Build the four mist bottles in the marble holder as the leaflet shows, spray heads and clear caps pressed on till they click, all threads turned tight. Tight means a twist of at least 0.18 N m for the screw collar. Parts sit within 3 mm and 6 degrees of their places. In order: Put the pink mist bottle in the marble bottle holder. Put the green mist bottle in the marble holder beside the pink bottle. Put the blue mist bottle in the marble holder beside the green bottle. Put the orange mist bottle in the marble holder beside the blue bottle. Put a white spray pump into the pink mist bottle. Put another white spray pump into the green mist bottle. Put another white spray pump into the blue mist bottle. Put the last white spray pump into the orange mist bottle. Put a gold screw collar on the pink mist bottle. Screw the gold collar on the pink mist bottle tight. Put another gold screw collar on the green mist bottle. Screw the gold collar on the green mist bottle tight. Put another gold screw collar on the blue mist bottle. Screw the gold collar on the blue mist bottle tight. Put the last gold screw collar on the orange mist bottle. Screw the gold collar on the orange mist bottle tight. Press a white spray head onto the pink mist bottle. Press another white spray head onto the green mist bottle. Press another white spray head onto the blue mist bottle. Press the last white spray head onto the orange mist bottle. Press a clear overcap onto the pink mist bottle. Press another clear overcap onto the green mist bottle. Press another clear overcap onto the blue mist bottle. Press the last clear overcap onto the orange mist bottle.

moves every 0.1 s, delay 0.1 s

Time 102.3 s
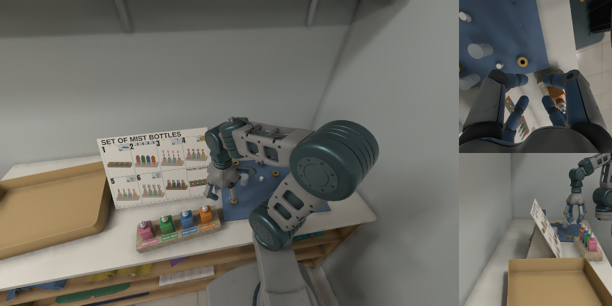C545 R498651350499600500419499442046t500467657i532500657m500532657r467500657e538552301

R518526515501497500500
R510522507
R503516503
R501511501
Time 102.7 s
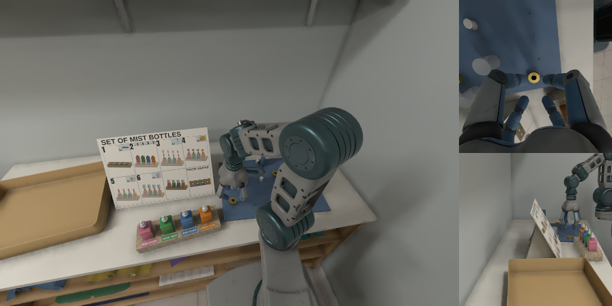C545 R504660355499600500421499438046t500467657i532500657m500532657r467500657e536552306

R501507500e500500507
R500504500500500500500e502500506
Re502501503
hold
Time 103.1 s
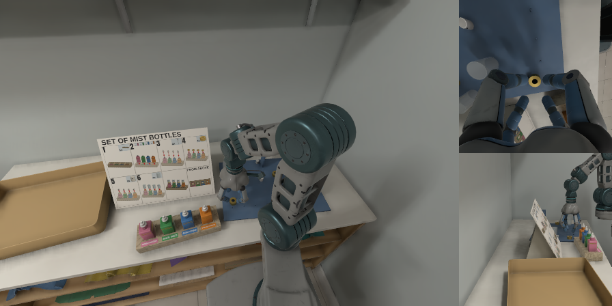C545 R505664355500600500421500438046t500467657i532500657m500532657r467500657e535552310

hold
hold
hold
R499508500
